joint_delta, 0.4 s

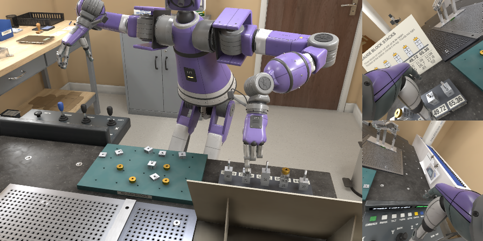R joints 125 96 -70 143 80 -92 61, 350 -332 272, 0 0 -100, 95 -30 0, 96, tips 15 -12 123, 21 106 124, 4 106 125, -13 107 122. L joints 95 95 -83 126 51 -59 64, 423 403 109, 0 1 -100, -94 -33 0, 69, tips 15 12 123, 16 -102 125, 6 -43 78, -10 -40 66. Torso joints 443. Camera 1225 640 695, -76 -44 -48, -50 87 -1

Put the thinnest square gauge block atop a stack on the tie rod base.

L500496501502498495505492t500491501i499505500m500500497r500500499
